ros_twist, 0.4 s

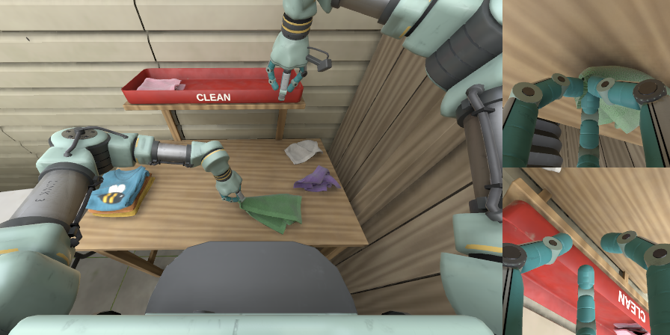R 606 -92 423, 31 0 -95, -32 94 -10, 32, tips 0 -24 147, 21 12 147, -21 12 146. L 453 52 68, -1 -25 -97, 96 -27 6, 0, tips 0 8 142, 5 -6 141, -7 1 140. Base. Head 0 48. Camera 106 1 640, 67 0 -75, 0 -100 0

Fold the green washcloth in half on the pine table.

right_twist: {linear: {x: 0.000, y: 0.000, z: 0.000}, angular: {x: 0.00, y: 0.00, z: 0.00}}
right_gripper: {position: 0.032}
right_thumb: {thumb_x: 0.000, thumb_y: 0.000, thumb_z: 0.000}
right_index: {index_x: 0.000, index_y: 0.000, index_z: 0.000}
right_middle: {middle_x: 0.000, middle_y: 0.000, middle_z: 0.000}
left_twist: {linear: {x: 0.003, y: 0.007, z: -0.001}, angular: {x: -0.01, y: 0.01, z: 0.01}}
left_gripper: {position: 0.027}
left_thumb: {thumb_x: 0.000, thumb_y: 0.000, thumb_z: 0.000}
left_index: {index_x: 0.000, index_y: 0.000, index_z: 0.000}
left_middle: {middle_x: 0.000, middle_y: 0.000, middle_z: 0.000}
cmd_vel: {linear: {x: 0.000, y: 0.000}, angular: {z: 0.000}}
head: {pan: 0.00, tilt: 0.00}
